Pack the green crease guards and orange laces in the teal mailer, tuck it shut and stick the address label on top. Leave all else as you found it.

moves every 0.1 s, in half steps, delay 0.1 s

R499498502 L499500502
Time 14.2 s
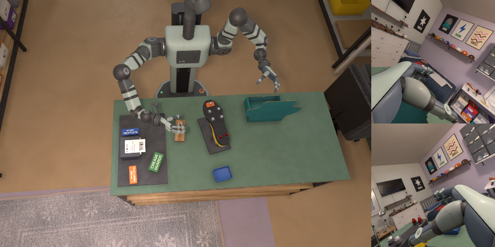C567 R515810382597505523523465409081t513490603i518589604m503590605r489590602e433793445 L625787425459511410410506542081t513510603i518411604m503411605r489410602e582742499

R499494502 L499496502
R499486502e502490499 L499486502e501488496
R499474504e502478499 L499474504e503474497
R499462504e502466499 L499464504e503462497
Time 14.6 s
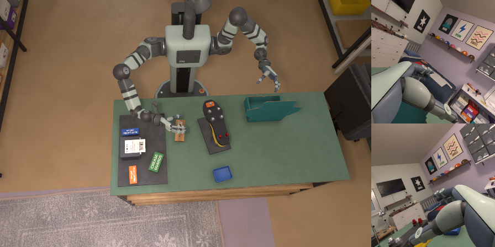C567 R515807382597505523523465409081t513490603i518589604m503590605r489590602e433790445 L625784425459511410410506542081t513510603i518411604m503411605r489410602e582740499

R499454504e502460499 L501454504e497460497
R499444502e502454501 L499444502e488458499
R501450502e502458501 L499448502e492458498
R499456502e502460499 L499456502e499458496
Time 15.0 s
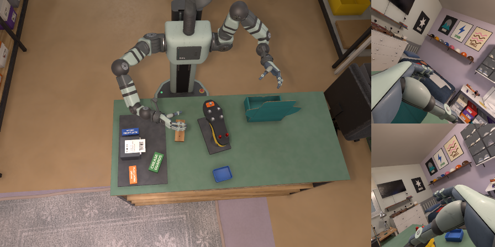C567 R515797382597505523523464409081t513490603i518589604m503590605r489590602e433781446 L625773425458511410410506542081t513510603i518411604m503411605r489410602e580730499

R499460502e502462499 L501460502e503460495
R501456502e502460499 L501458502e501460496
R501456502e501460498 L499456504e499460498
R499458504e501462498 L499458504e501458496
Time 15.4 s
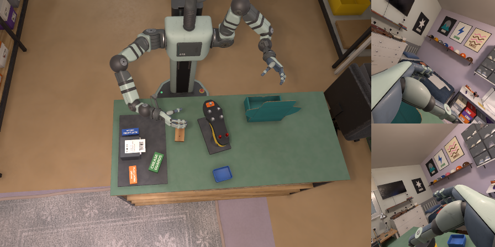C567 R515788382597505523523465409081t513490603i518589604m503590605r489590602e433772446 L625765425458511410410506542081t513510603i518411604m503411605r489410602e580722499

R499460504e501462498 L499458504e503458495
R499456502e502460499 L499456502e501458496
R499456502e502460499 L499456502e501458496
R499456504e502458499 L499456502e501458496
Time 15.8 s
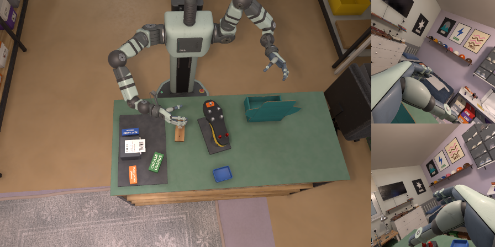C567 R515779382597505523523465409081t513490603i518589604m503590605r489590602e433763446 L625755425458511410410506542081t513510603i518411604m503411605r489410602e580712499

R501456504e502458499 L501456504e501458496
R501456502e503460497 L501458504e501458496
R499458502e503462497 L499458502e503460497
R499464502e503464497 L499464502e508460494
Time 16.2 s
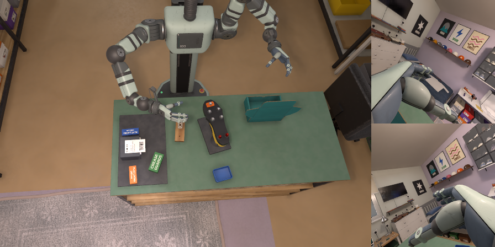C567 R515770382597505523523465409081t513490603i518589604m503590605r489590602e433753446 L625746425459511410410506542081t513510603i518411604m503411605r489410602e580703499

R499474502e503472495 L499474502e512466493
R501486502 Le510482494
hold
L501498504
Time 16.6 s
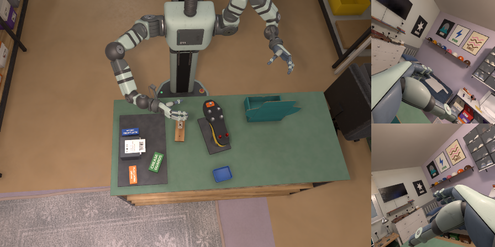C567 R515767382597505523523465409081t513490603i518589604m503590605r489590602e433749445 L625743425459511410410506542081t513510603i518411604m503411605r489410602e582698499

R499496504
hold
R497498503
R476506506503502505500 L486508496503504497500
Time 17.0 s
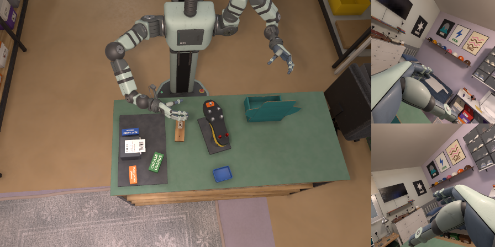C567 R515767382597505523523465409081t513490603i518589604m503590605r489590602e433749445 L625743425459511410410506542081t513510603i518411604m503411605r489410602e582698499

R445520512507504514500 L470522488508512492500
R414532519511506522500 L455534484513518489500
R397538522512506524500 L447540482516520488500
R391540523514506524500 L442544478519520484500
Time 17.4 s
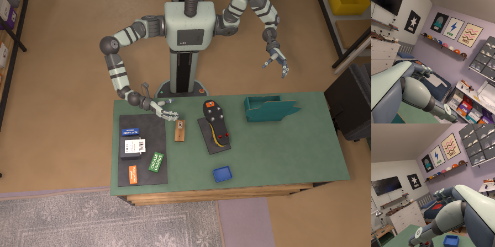C567 R499773385597516520523474406081t513490603i518589604m503590605r489590602e424745454 L617750422450521416415508553081t513510603i518411604m503411605r489410602e582699496

R391542523516506527500 L439548473519522484500
R391544521515506529500 L437550471519524484500
R391544521515506529500 L439550473521524485500e471514453
R393542521516508527500 L439550473521524483500e463516453
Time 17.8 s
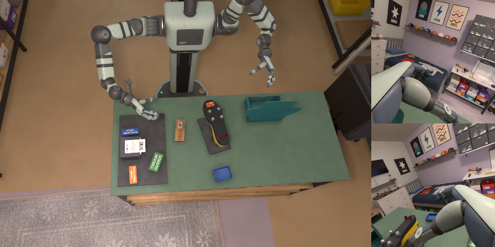C567 R475784389593533518522490403081t513490603i518589604m503590605r489590602e415741465 L603761416440539430427509568081t513510603i518411604m503411605r489410602e577701488

R393542521516508527500 L439550473519524482500e473512470
R392542523515506529500 L439548473519524484500e477512479
R392542523513506528500 L440546476518524486500
R395542522514506526500 L444544477518522486500
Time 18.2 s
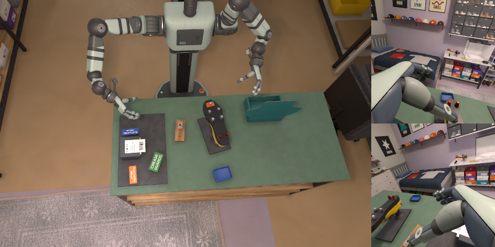C567 R452794394586549518517506402081t513490603i518589604m503590605r489590602e412739472 L589773411435555448441507581081t513510603i518411604m503411605r489410602e571704482

R397542520516506527500 L448542476516520486500
R406538519514506524500 L452538479514518487500
R417534515511506522500 L459534483513516489500e479510486
R432528515509504519500 L466528487511514490500e492502498
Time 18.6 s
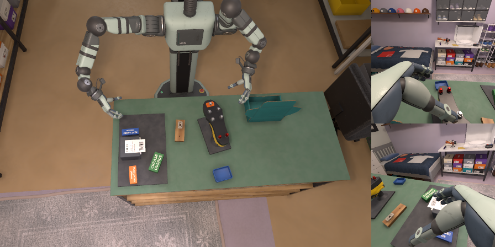C567 R430803398577561519510518402081t513490603i518589604m503590605r489590602e411740474 L577782407435567464454502589081t513510603i518411604m503411605r489410602e564707477

R444520514508504517500 L472522488508510492500e499500502
R466512510505502512500 L483514493505506495500
R488504505
hold
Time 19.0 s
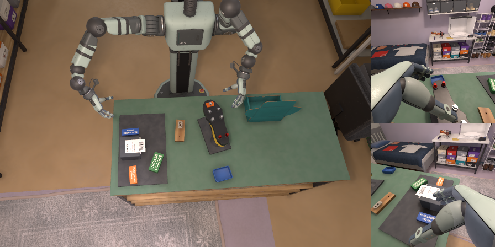C567 R422806400572566521507523403081t513490603i518589604m503590605r489590602e411740473 L573785405436571471459500591081t513510603i518411604m503411605r489410602e564707478

hold
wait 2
R505496505 L503498505
R505494505 L505498505
L505498505
